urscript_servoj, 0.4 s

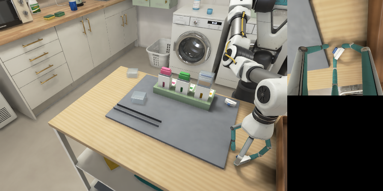R joints 58 -12 -33 55 21 -109 -17, 685 38 15, 0 0 -100, 60 80 0, 54, tips 0 -32 200, 29 17 200, -30 16 200. Torso joints 357. Base. Camera 1164 -42 601, -63 -44 -64, -56 83 -3
servoj([1.0208, -0.2181, -0.5749, 0.9636, 0.3751, -1.8943, -0.2928])
rq_move(176)
set_thumb([0.000, -0.032, 0.200])
set_index([0.029, 0.017, 0.200])
set_middle([-0.030, 0.016, 0.200])
set_torso([0.357])
set_base([0.000, 0.000, 0.0000])

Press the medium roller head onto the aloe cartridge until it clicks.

servoj([1.0261, -0.2239, -0.5795, 0.9392, 0.3772, -1.8776, -0.2933])
rq_move(198)
set_thumb([0.000, -0.033, 0.200])
set_index([0.022, 0.016, 0.198])
set_middle([-0.022, 0.015, 0.199])
set_base([0.000, 0.000, 0.0001])
